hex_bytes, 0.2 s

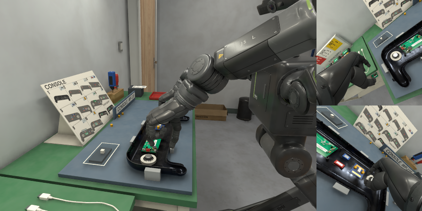R 41 347 882, -2 100 -1, -99 -2 13, 6, tips 15 32 125, 16 62 126, 6 44 74, -9 40 66, -21 39 59. L 12 262 453, 0 100 0, 98 0 -18, 25, tips 15 -19 125, 15 -74 126, 7 -44 74, -10 -40 66, -21 -39 60. Base. Camera 428, 0 32 95, 100 -1 0

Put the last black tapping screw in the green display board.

5AC7D87F17FD7E9814EF78008008008008008008008008008008008008008008008068037FE800800800BE0800800800800800800800800800800800800800800800800800800
